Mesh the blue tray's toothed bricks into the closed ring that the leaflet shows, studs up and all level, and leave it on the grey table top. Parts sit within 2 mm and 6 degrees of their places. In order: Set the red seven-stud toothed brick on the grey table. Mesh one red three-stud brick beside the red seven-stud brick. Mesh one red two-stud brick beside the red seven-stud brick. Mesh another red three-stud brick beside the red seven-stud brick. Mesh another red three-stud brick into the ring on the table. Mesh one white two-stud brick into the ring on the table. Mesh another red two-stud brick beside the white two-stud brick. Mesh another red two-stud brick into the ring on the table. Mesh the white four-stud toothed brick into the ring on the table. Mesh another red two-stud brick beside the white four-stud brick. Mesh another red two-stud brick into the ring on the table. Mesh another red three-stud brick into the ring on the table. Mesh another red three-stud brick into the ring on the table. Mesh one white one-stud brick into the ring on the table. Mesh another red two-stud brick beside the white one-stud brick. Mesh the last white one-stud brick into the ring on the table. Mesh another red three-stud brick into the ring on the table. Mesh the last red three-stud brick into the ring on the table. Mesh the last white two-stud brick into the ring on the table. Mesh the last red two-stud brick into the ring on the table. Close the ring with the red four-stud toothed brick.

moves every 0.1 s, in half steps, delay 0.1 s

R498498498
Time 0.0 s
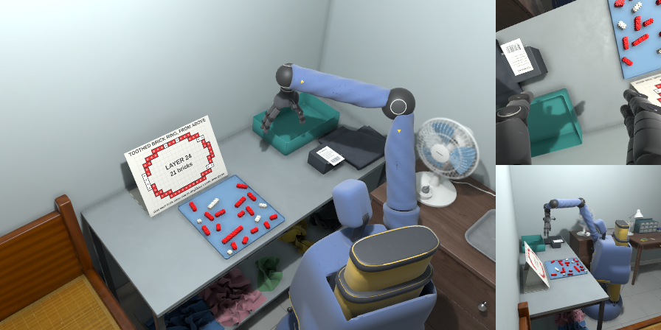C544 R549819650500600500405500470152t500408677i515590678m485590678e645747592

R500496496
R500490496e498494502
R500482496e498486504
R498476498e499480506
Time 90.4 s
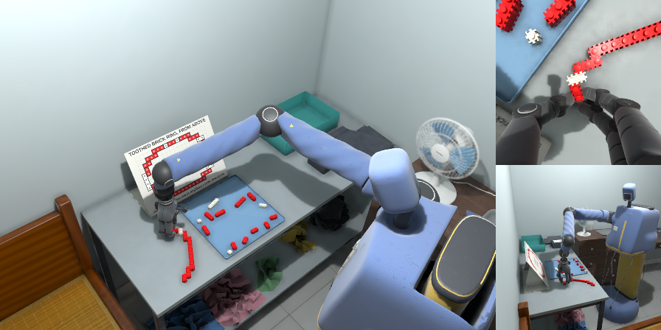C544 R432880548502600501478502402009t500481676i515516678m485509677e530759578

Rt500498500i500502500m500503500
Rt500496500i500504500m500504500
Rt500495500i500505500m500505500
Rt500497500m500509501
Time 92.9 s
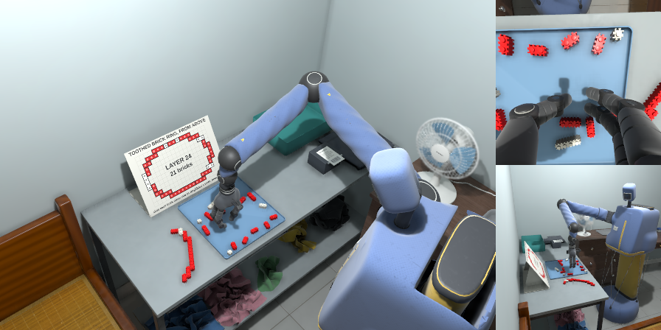C544 R493872556500600500415500447023t500477677i515522679m485522678e574746617

R626498512500548498500e596512549
R614496511500544498500e592514544
R598496509500538498500e581510535
R575498507500528496500e561508525
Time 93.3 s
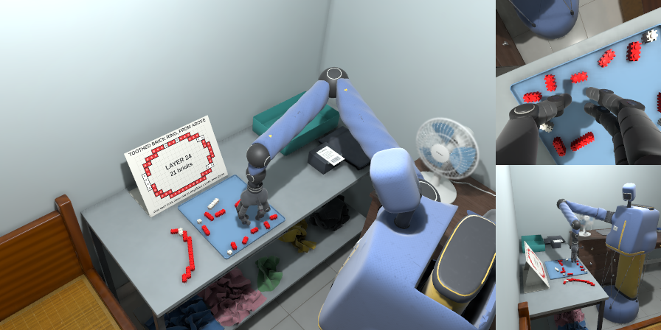C544 R522872560500600500402500482023t500477677i515522679m485522678e598749629

R553498504500520496500e546506519
R528498501500510498500e525506509
Re513502505
hold
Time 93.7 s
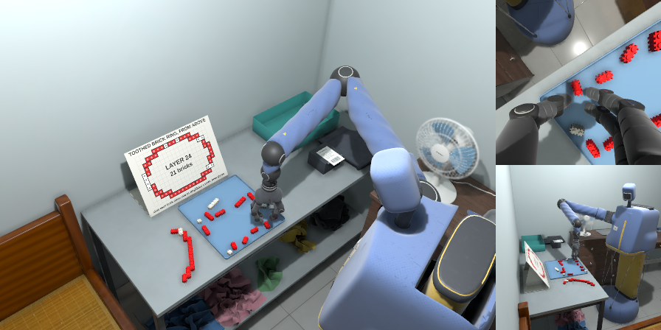C544 R531872561500600500400500494023t500477677i515522679m485522678e604749631

hold
R500508498
R500520498
R500528498
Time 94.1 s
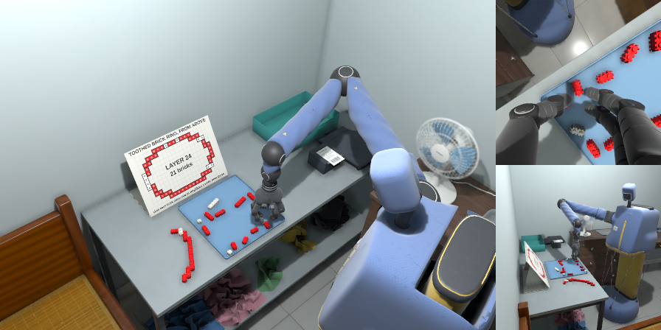C544 R531873561501600500400501494023t500477677i515522679m485522678e603749631

R500526498
R502520498
R502510498
R502504498
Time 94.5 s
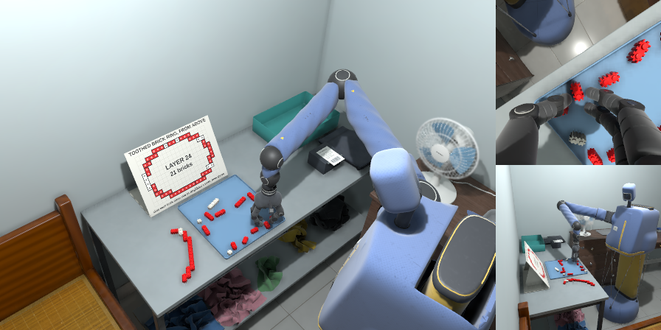C544 R531879561501600500400501494023t500477677i515522679m485522678e602754632

hold
R500498498
Rt500504500i500495500m500495500
Rt500505500i500494500
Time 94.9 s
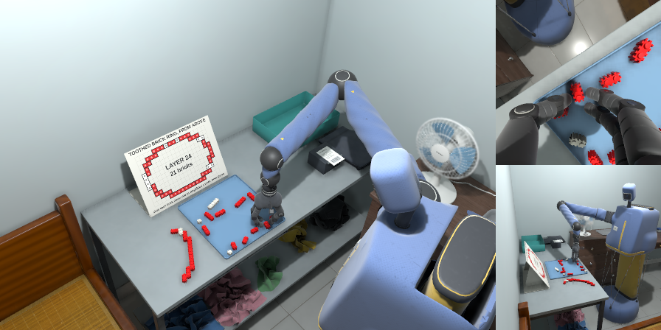C544 R531879561501600500400501494021t500478677i515522678m485521678e602754632

Rt500505500m500495500
Rt500505500i500494500m500494500
Rt500501500i500499500m500495500
Rt500499500m500494500
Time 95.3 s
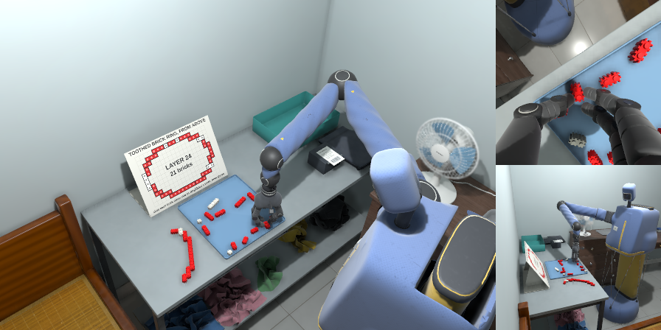C544 R531879561501600500400501494012t500482677i515517679m485515678e602754632

Rm500494500
Rm500494500
Rt500503499i500497499m500499499
Rt500504499i500496499m500500499
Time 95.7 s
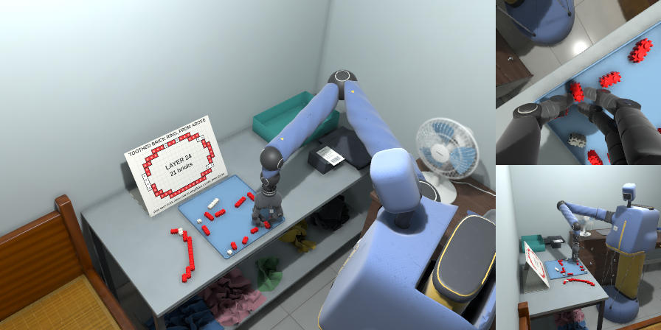C544 R531879561501600500400501494010t500481677i515518679m485508678e602754632

Rt500505499
hold
Rt500503499
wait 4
R500492496
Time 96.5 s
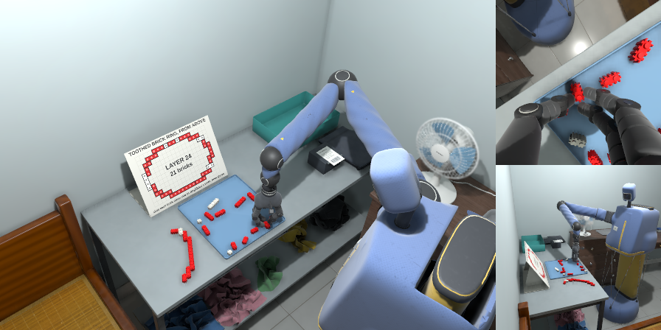C544 R531879561501600500400501494008t500483677i515517679m485509678e602754632

R500486496
R500476498
R502470498e512480501
R502468498
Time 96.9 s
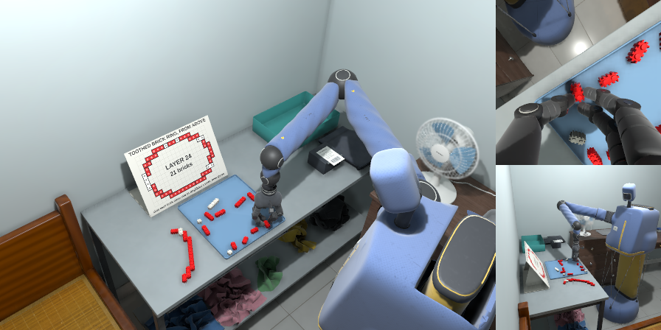C544 R531876561501600500400501494008t500483677i515518679m485509678e603751632

R502474496
R500484498
hold
hold
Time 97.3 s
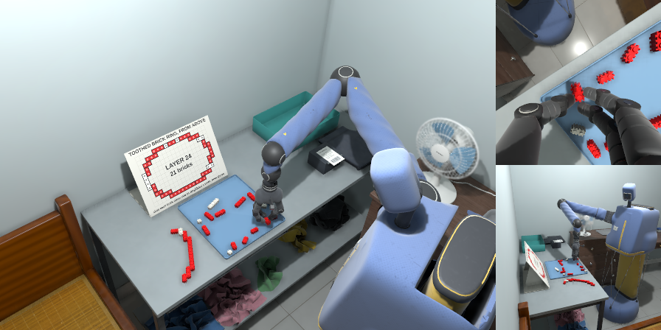C544 R531872561501600500400501494008t500483677i515518679m485509678e604749631

hold
R482498482500492500500
R462498466500484500500
R438500449500476500500e424498472
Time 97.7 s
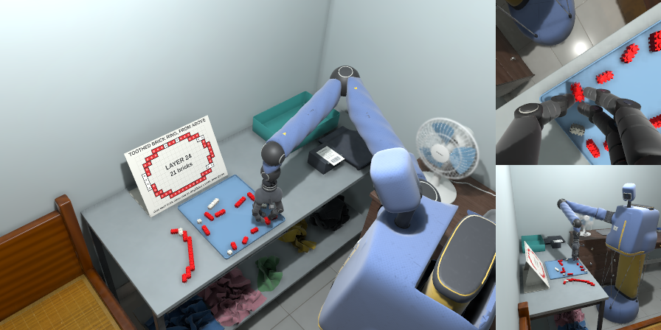C544 R530872560501600500400501492008t500483677i515518679m485509678e602749631

R422498436500470500500e409498464
R409498426498464500500e396494450
R402498421498460500500
R400498419500460502500
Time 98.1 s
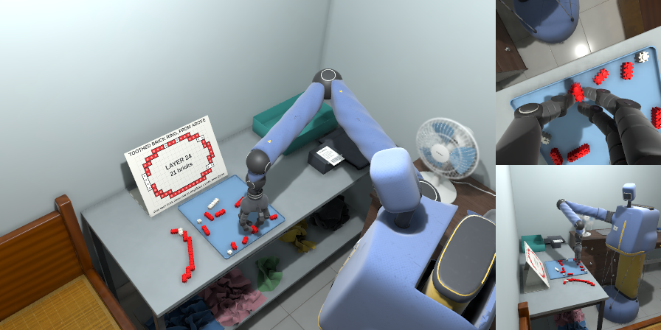C544 R514872548502600499404501471008t500483677i515518679m485509678e582748622

R398498419500460502500e398502435
R398496417498460502500e401498427
R398496417498458502500e407498424
R400496419498458502500e410500420
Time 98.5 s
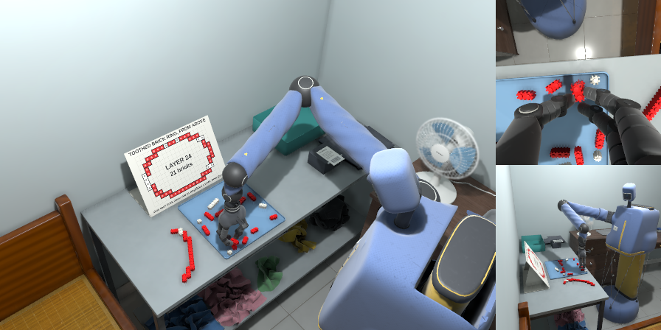C544 R493873531502600499417501444008t500483677i515518679m485509678e559747607

R398498419498460502500i500495498e414504417
R398498419498460502500e417502411
R398498417500460502500e419504405
R398496417500460502500e422500396
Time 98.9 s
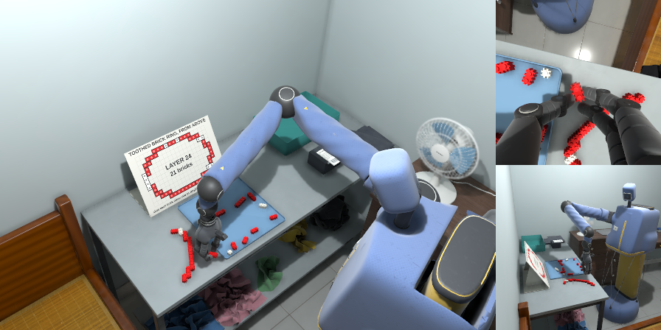C544 R469873512503600498440500420008t500483677i515517678m485509678e536746583

R402498419500460502500e430502397
R411502428498464502500e438506402
R424506438498470502500
R442508452500476502500
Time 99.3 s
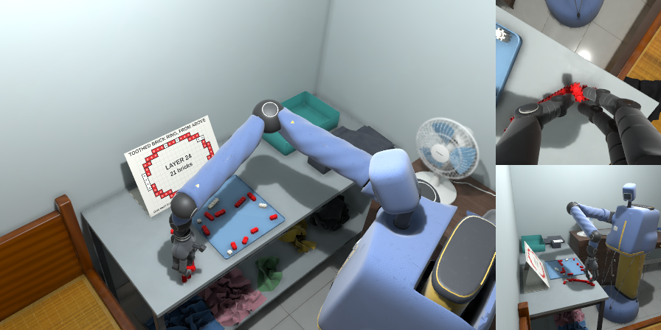C544 R452873497504600498461500408008t500483677i515517678m485509678e526746566

R460506466500484502500
R478502482500492502500
hold
hold
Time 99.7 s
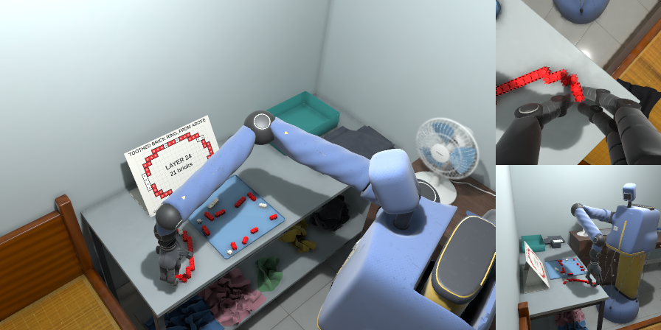C544 R442875489504600498474499404008t500483677i515517678m485509678e520748555

hold
hold
hold
hold
R504498500
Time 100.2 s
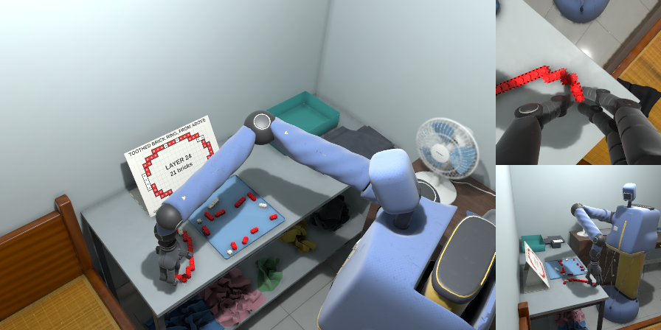C544 R442875490503600498474499404008t500483677i515517678m485509678e520748555

hold
R502498500
hold
hold
R500502498502502500500
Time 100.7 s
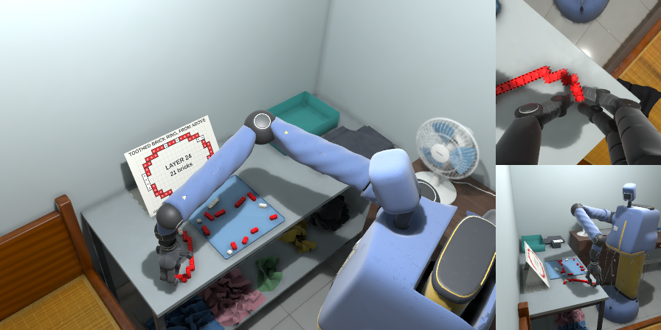C544 R442875490503600498474499404008t500483677i515517678m485509678e520748555

R500506500504506500500
R502508498
R502508498
R502510500
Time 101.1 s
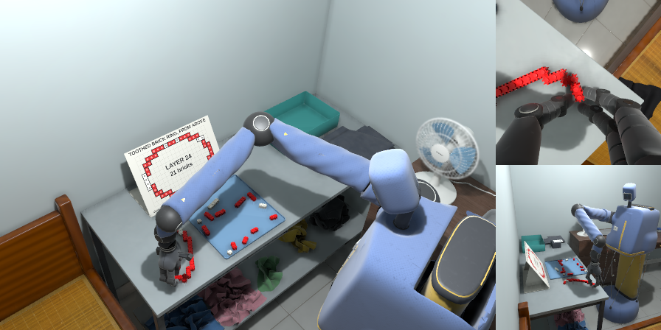C544 R442876490504600500471501404008t500483677i515517678m485509678e519749554

R500508500
R500504500
hold
R502498498
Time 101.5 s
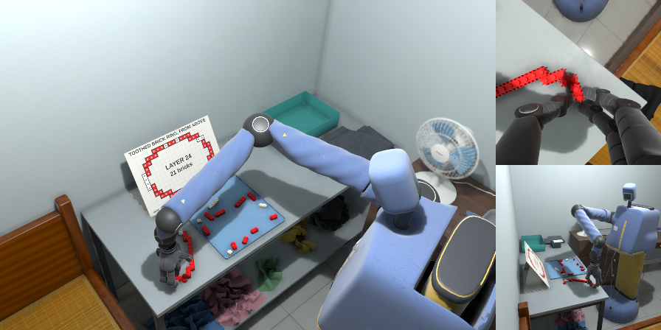C544 R442878490504600500471501404008t500483677i515517678m485509678e519750554

R502498498
hold
R502504500
R502508500
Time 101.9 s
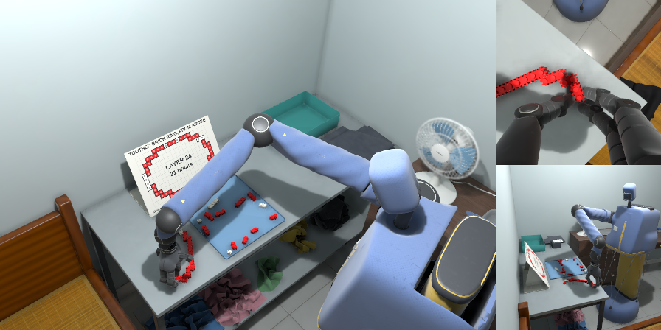C544 R442878490503600500471501404008t500483677i515517678m485509678e519750554

R500508498
R500506498
R502504498
R502502498
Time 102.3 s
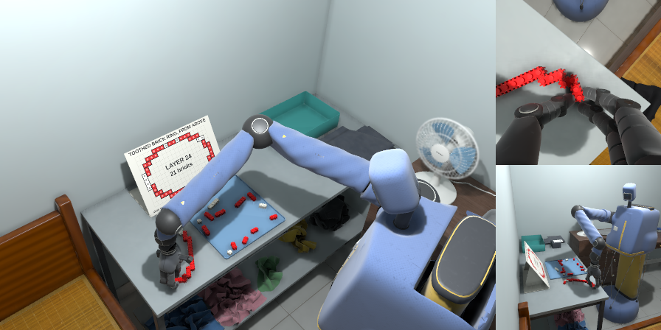C544 R442880490504600500471501404008t500483677i515517678m485509678e518752554

R502500498500498500500
R504498498500496500500
R504498496500494500500
R504498496500494500500t500502500i500497499
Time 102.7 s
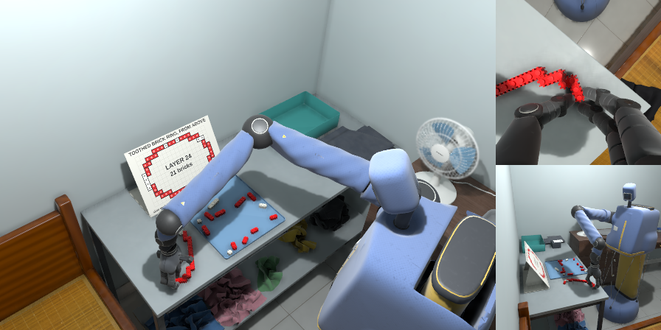C544 R443881490504600500474501404008t500483677i515517678m485509678e518752554

Rt500501500i500499500
Rt500499500i500501500m500501500
Rt500498500i500502500m500503500
Rt500496500i500503500m500504500
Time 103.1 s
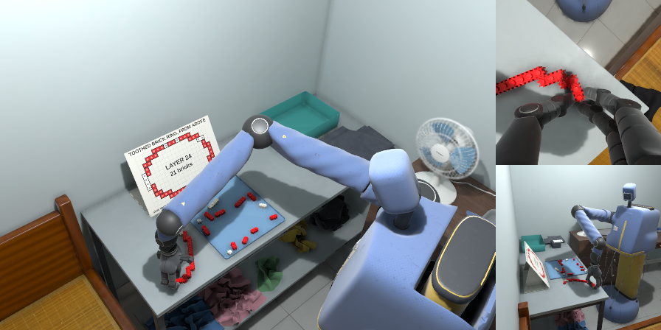C544 R443880489504600500475501403009t500482677i515518679m485509678e518751554

Rt500495500i500504500m500505500
Rt500493500i500505500m500510501
Rt500494500
hold
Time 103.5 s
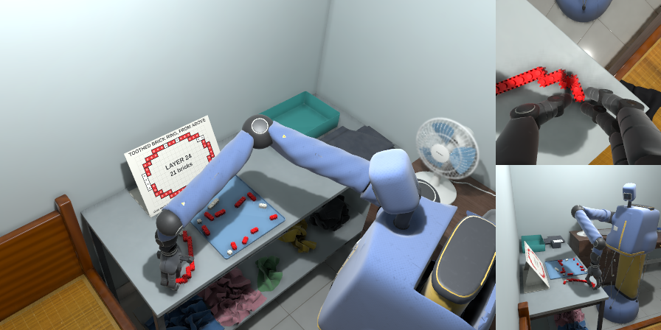C544 R443880489504600500475501403021t500476677i515522679m485517678e518751554

Rt500500499m500505500
Rt500502500i500498499
Rt500503500m500504500
hold
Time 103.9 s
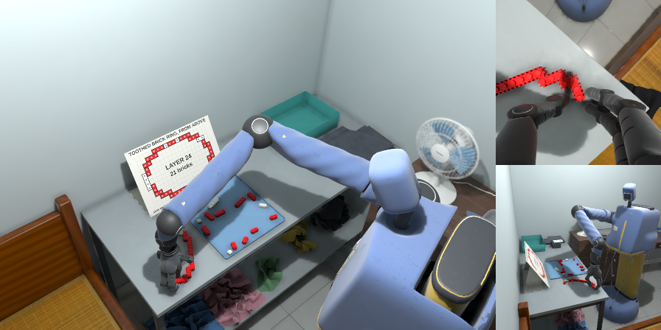C544 R443881489504600500475501403024t500476677i515523678m485522678e518751554

Ri500499500
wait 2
R502490498m500500501e500494496
R502480498e502486496
R502468500m500499500
R502464502500498500500
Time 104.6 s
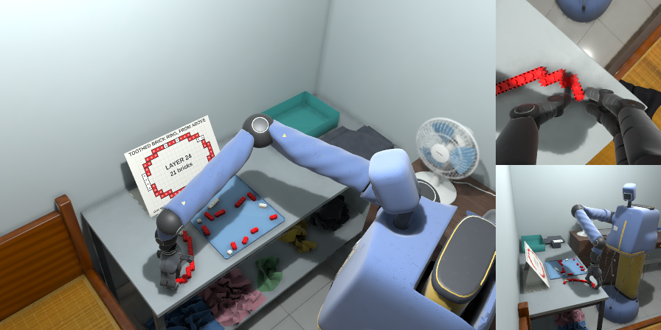C544 R443879489504600500475501403023t500477677i515522678m485523678e519749553

R508470519500492500500
R515482543500484500500m500499500
R527490573498474500500
R533492595498466500500e544470567
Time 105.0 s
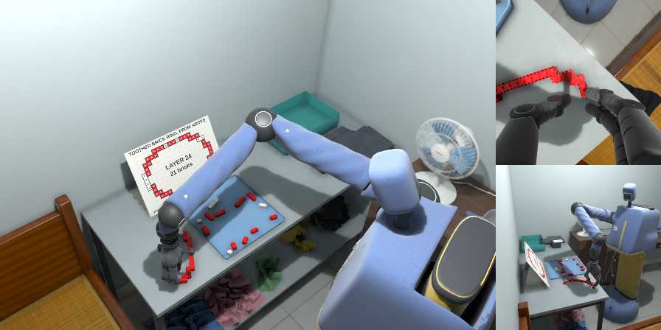C544 R445873496503600500483501401023t500477677i515522678m485522678e523744560

R539494614498460502500
R542494618498456502500
R544498622498454500500e559474574
R542496624500454500500e558470564
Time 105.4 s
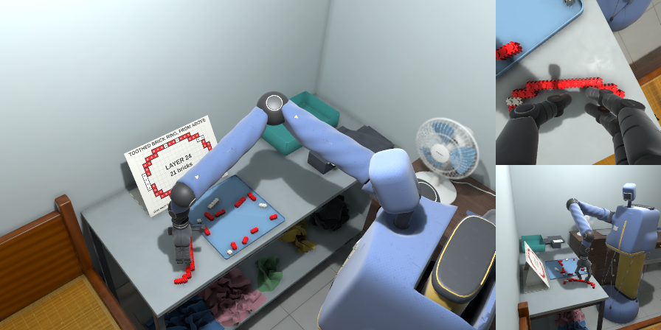C544 R451873516502600499509499400022t500477677i515522678m485522678e532739573

R542496624500454500500e557474560
R542496622500454500500e557478558
R542498622500456498500e556480552
R542498622498456498500e559498562
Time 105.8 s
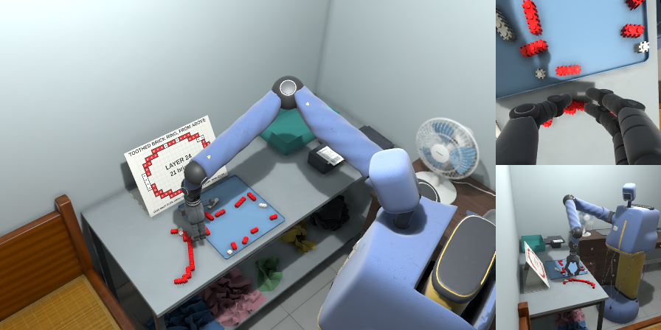C544 R461872546502600499545498411022t500477677i515522678m485522678e548731589

R542496622498454500500e562512567
R542496620500454500500e565528573
R537496609500460500500e555528560
R533496591500466498500e548534553
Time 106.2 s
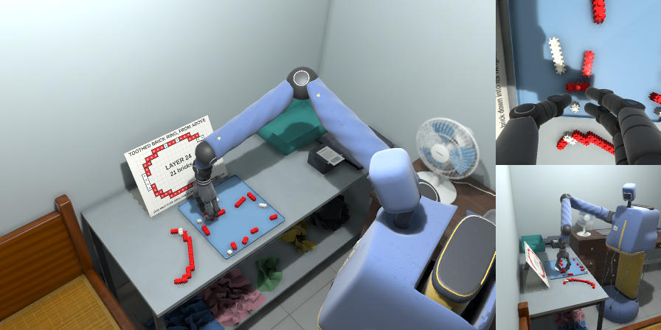C544 R468872569503600498569497427022t500477677i515522678m485522678e559733601

R524496568502474498500e532524535
R518496548502480500500
R509496525
hold
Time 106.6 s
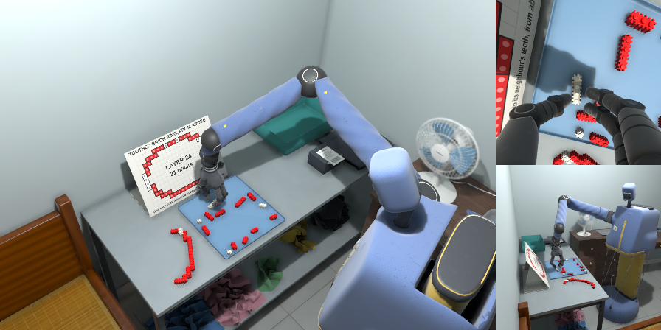C544 R474872585503600498582496443022t500477677i515522678m485522678e568736609

hold
hold
hold
hold
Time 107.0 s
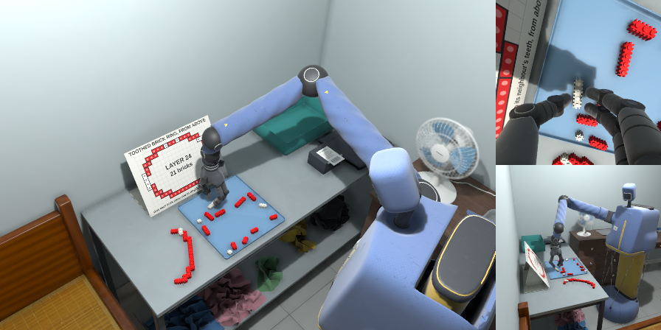C544 R474872587503600498583496444022t500477677i515522678m485522678e568736610

R498496496
hold
hold
R502498496
hold
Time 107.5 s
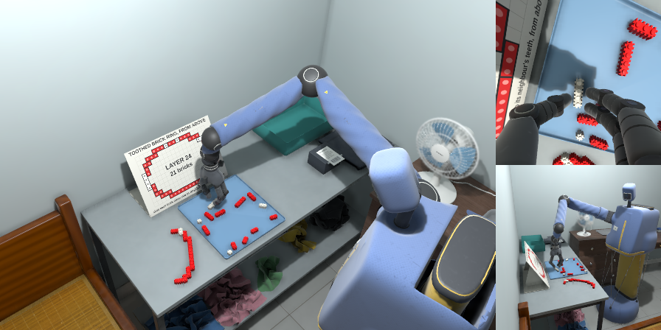C544 R474872586503600498583496444022t500477677i515522678m485522678e568736609

R502500498
R500508498
R500520498
R502526498500498500500
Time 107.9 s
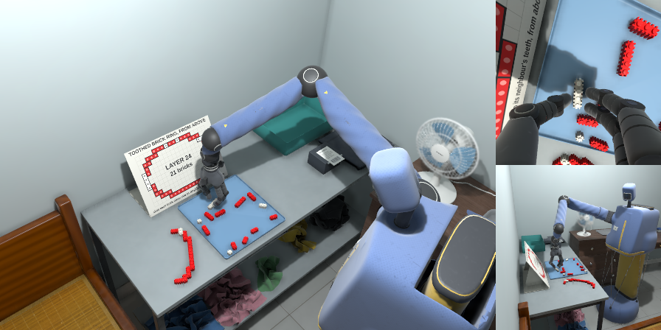C544 R474873586503600498583496444022t500477677i515522678m485522678e568737610

R502524498
R500516498500500500500
R500512496
hold
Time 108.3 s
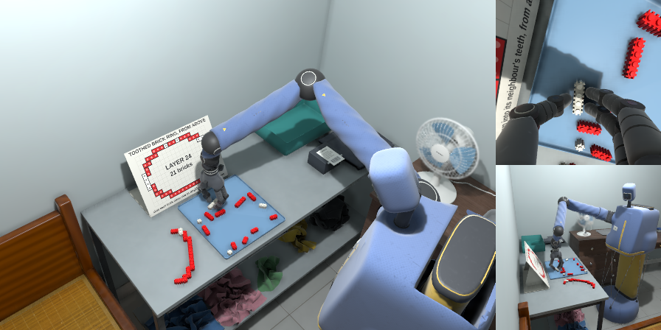C544 R474879586504600498583496444022t500477677i515522678m485522678e566741610

R502500498
hold
Rt500505500i500495500m500495500
hold
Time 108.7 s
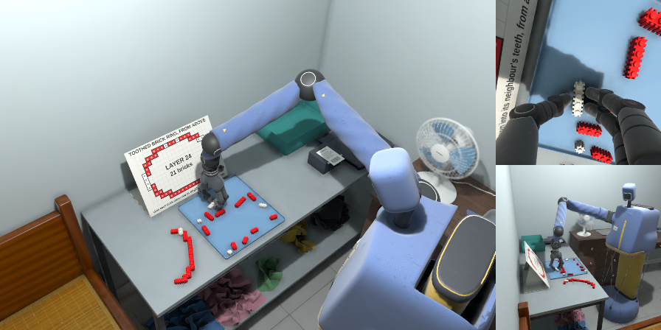C544 R474879586503600498583496444021t500478677i515521678m485521678e566741610

Rt500505500i500495500m500495500
Rt500501500i500499500m500499500
Rt500503499i500498499m500498499
hold
Rt500505499i500497499m500496499
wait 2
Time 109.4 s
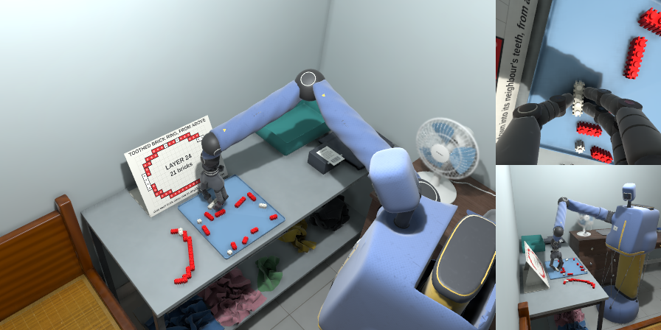C544 R474879586503600498583496444015t500481677i515519678m485518679e566741610

hold
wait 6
R500494498
R500488498
R500480498
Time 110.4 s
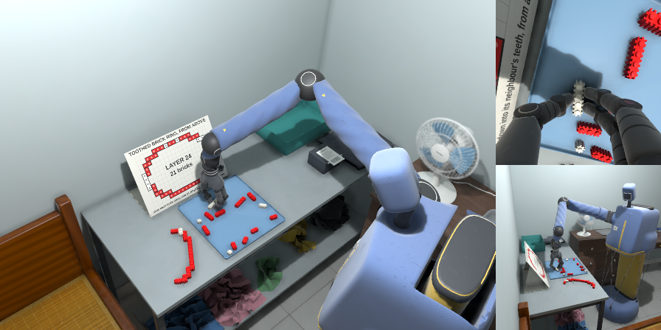C544 R474878586503600498583496444015t500481677i515519678m485518679e566740610

R502472496
R502470496
R500472496
R500478498
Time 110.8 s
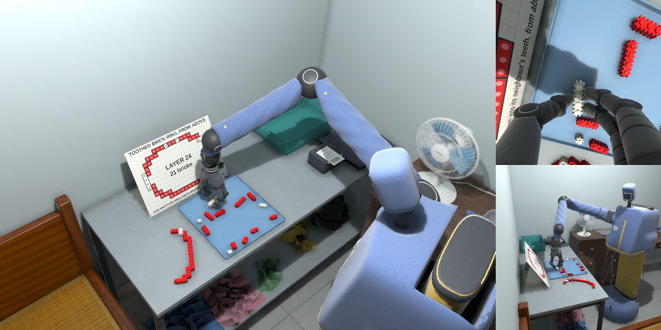C544 R474874586503600498583496444015t500481677i515519678m485518679e568738610

hold
hold
hold
R493498477500504500500
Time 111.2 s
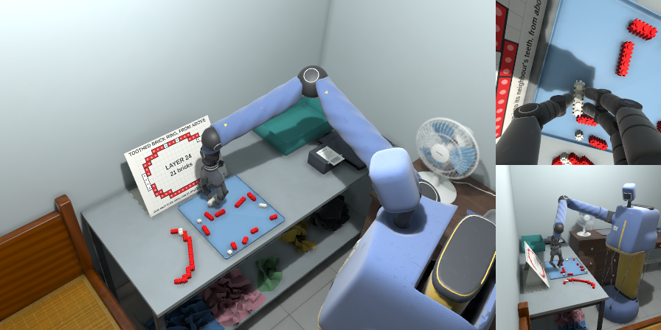C544 R474872586503600498583496444015t500481677i515519678m485518679e568737610

R485498453500510500500e474506483
R475498426502516500500e461508474
R467496409502520500500e454514471
R464498393500524500500e448518466
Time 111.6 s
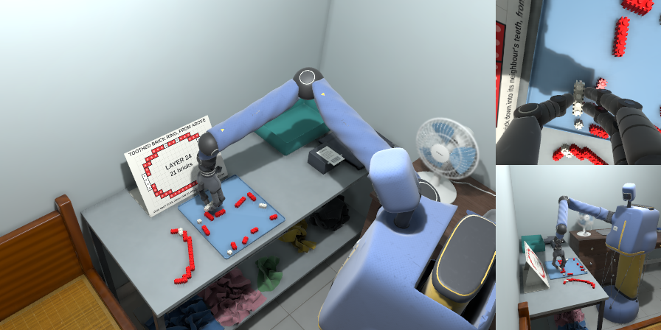C544 R469872573503600498577497436015t500481677i515519678m485518679e561738605

R461500386498526500500e443522460
R460500382500526500500
R458498382500526502500
R458498382500526502500
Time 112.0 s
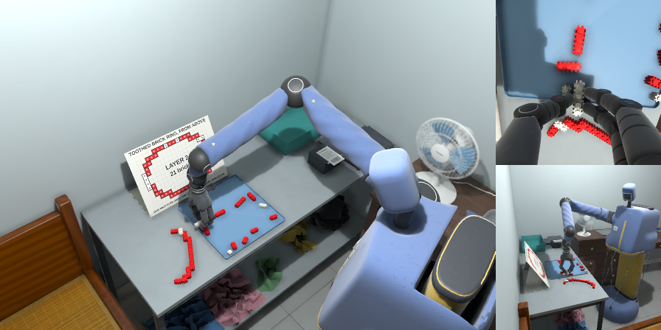C544 R462872552503600498565497424015t500481677i515519678m485518679e552740598

R460498382498526500500e439524445
R460498382498526500500e439520439
R460498382500526502500
R460500382500526502500
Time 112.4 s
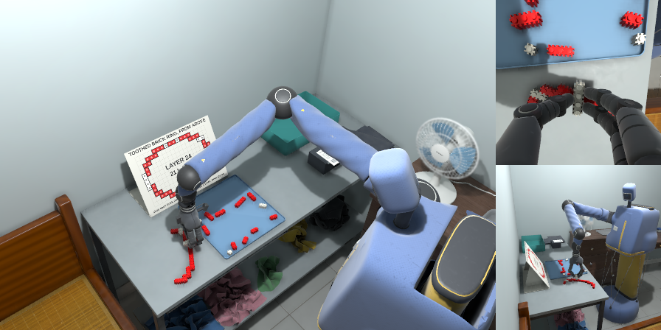C544 R454872527502600497549497413015t500481677i515519678m485518679e540744586

R460498382500526502500
R458496384500526502500
R460500384500526500500e444522416
R464504393500524500500
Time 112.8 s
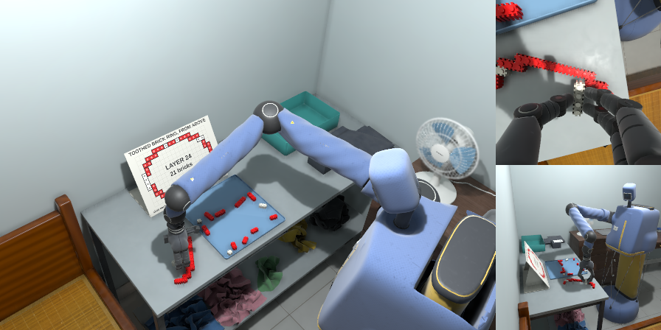C544 R445872503501600497532497405015t500481677i515519678m485518679e528749571

R469504409500520502500
R478506432500514502500
R486504451500510502500
R493502475
